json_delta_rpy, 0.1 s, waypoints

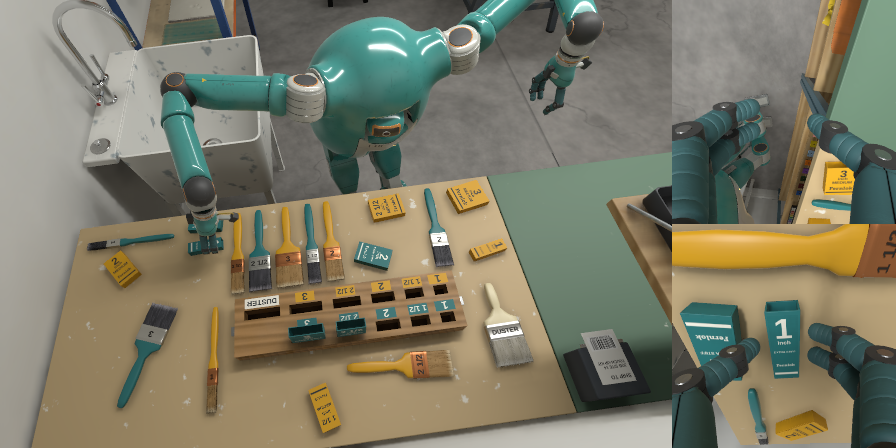R 248 -609 49, -4 -21 -98, 98 -20 1, 41, tips 0 -30 145, 12 29 147, -12 29 146. L 276 422 177, -1 1 -100, 99 -16 -1, 41, tips 0 29 146, 12 -29 147, -12 -29 147. Base. Camera 842 -411 1010, -46 14 -88, 37 93 -5

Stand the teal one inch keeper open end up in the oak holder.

{"right": {"position": {"x": -0.2, "y": -1.1, "z": -25.2}, "rotation": {"roll": 0.0, "pitch": 0.0, "yaw": 0.3}, "grip": 0.32, "thumb": {"thumb_x": 0.0, "thumb_y": 0.4, "thumb_z": -0.3}, "index": {"index_x": 0.0, "index_y": -0.6, "index_z": -0.2}, "middle": {"middle_x": 0.0, "middle_y": -0.7, "middle_z": 0.1}}, "left": {"position": {"x": 0.2, "y": -0.1, "z": 0.6}, "rotation": {"roll": 0.1, "pitch": 0.1, "yaw": -0.1}, "grip": 0.32, "thumb": {"thumb_x": 0.0, "thumb_y": 0.0, "thumb_z": 0.1}, "index": {"index_x": 0.0, "index_y": -0.1, "index_z": -0.3}, "middle": {"middle_x": 0.0, "middle_y": -0.1, "middle_z": -0.3}}, "base": {"forward": -0.1, "left": 0.2, "turn_left": 0.0}}
